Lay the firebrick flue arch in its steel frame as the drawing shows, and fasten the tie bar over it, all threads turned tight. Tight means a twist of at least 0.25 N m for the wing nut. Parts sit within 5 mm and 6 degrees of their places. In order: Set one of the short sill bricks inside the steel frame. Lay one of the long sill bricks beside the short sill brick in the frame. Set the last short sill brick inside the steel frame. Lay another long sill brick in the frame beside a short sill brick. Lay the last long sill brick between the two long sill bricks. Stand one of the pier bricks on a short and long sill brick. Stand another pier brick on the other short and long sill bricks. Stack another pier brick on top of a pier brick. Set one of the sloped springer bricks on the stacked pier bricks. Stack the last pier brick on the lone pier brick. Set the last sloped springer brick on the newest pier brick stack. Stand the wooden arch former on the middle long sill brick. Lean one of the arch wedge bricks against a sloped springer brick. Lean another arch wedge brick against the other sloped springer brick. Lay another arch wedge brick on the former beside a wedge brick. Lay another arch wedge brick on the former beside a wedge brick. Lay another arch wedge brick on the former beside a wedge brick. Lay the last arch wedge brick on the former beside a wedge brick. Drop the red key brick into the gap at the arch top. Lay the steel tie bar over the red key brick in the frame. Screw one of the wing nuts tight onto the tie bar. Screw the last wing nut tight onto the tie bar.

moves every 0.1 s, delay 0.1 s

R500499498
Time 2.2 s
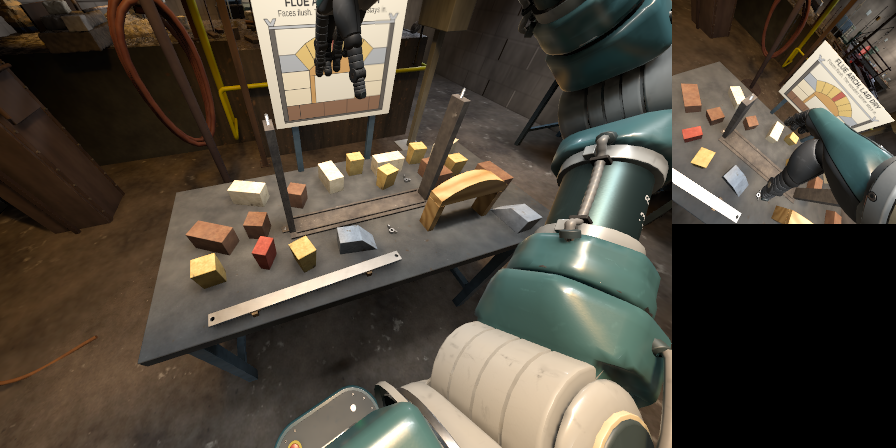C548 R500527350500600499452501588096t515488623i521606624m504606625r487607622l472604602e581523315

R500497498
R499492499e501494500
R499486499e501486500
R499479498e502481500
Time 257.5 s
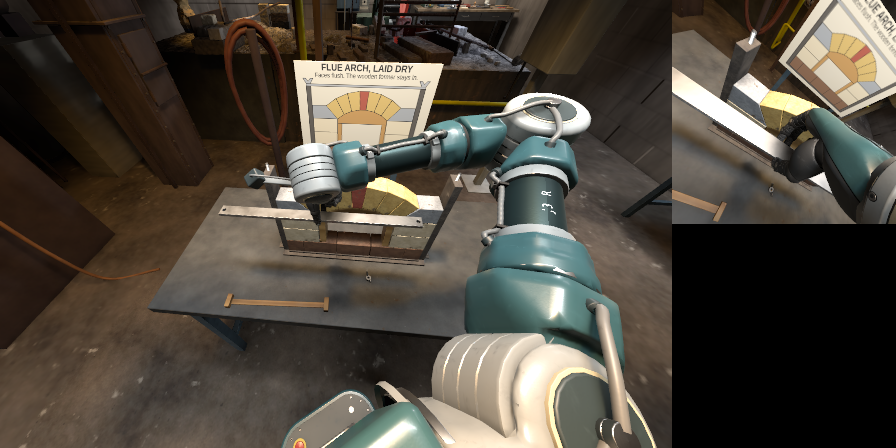C548 R492594347502600500507500600024t516528624i523567625m506567626r490540560l481535560e574538324

R523460519e525494484
R524462521
R525465522501501500500
R526472522
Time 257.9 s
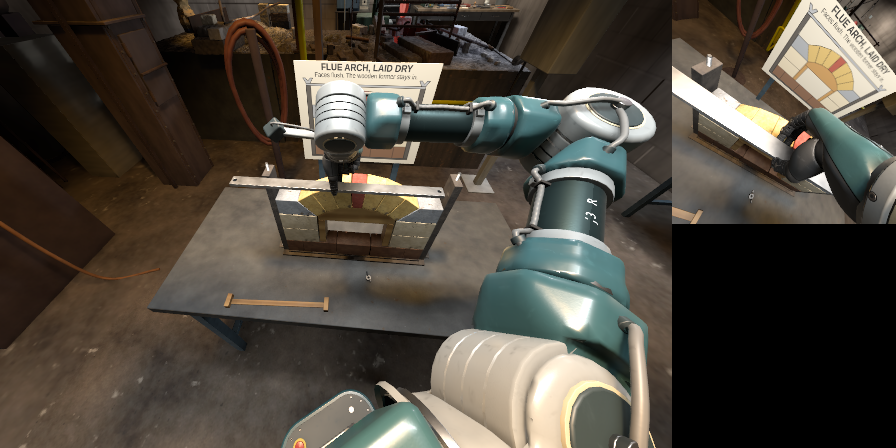C548 R501580355502600499507501600024t515528624i523567625m506567626r490540560l481535560e582536319

R525480521
R522488519
R518494515
R513500510
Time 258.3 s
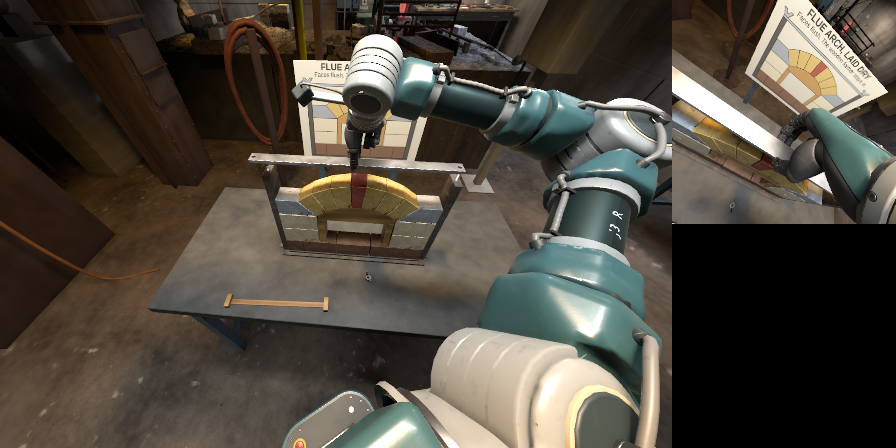C548 R512573364502600500508500600024t515528624i523567625m506567626r490540560l481535560e588538315

R507503505
R503502501
hold
hold
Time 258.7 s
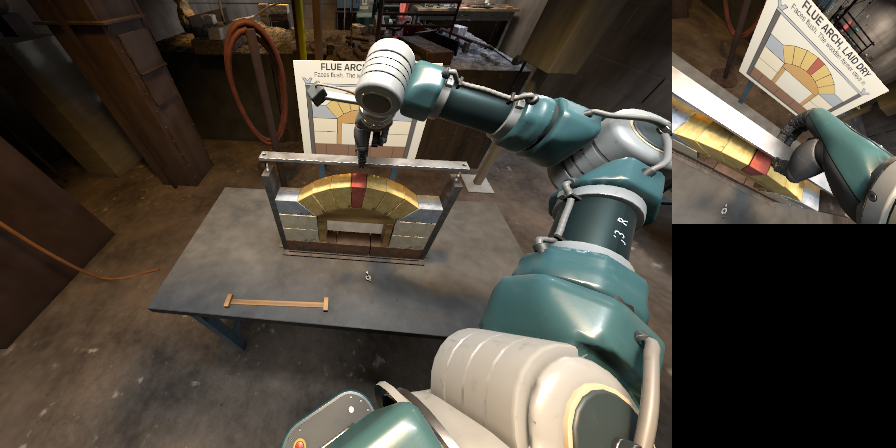C548 R516575368502600500508500600024t515528624i523567625m506567626r490540560l481535560e590540313

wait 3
R499496498
hold
hold
R499498498
R499500498
R499502498499500501500
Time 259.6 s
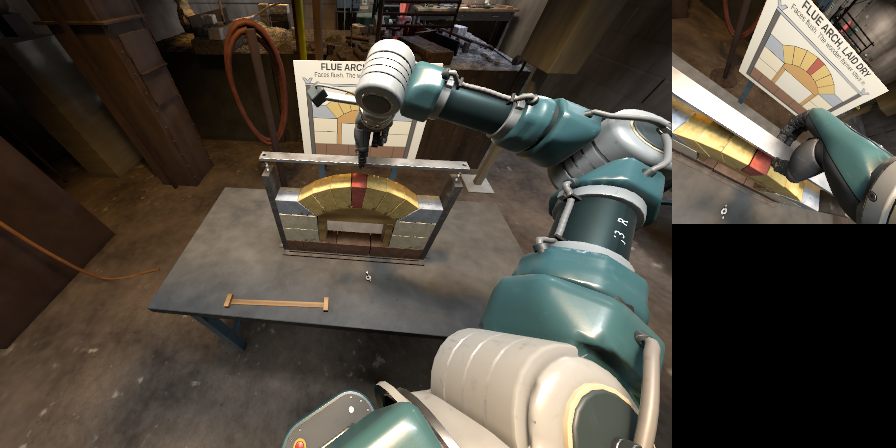C548 R516575368502600500508500600024t515528624i523567625m506567626r490540560l481535560e590540313

R499502499
R499501499
R499500498500499500500
R500499498
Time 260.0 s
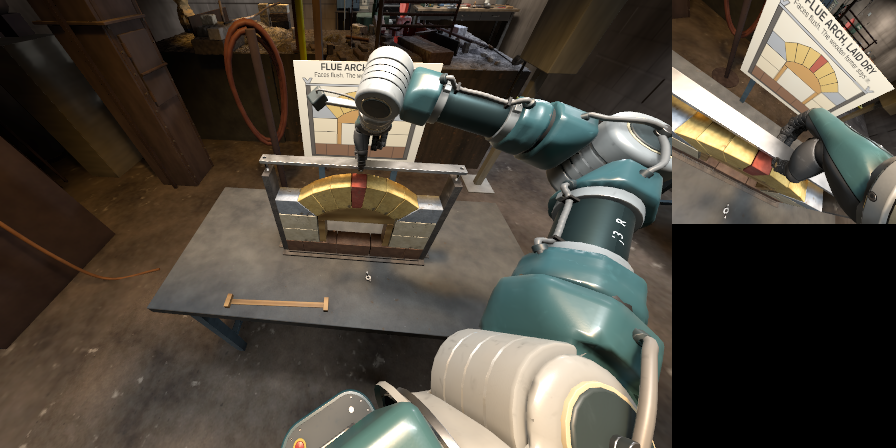C548 R516577368501600499508501600024t515528624i523567625m506567626r490540560l481535560e590541313

hold
hold
R499496498
hold
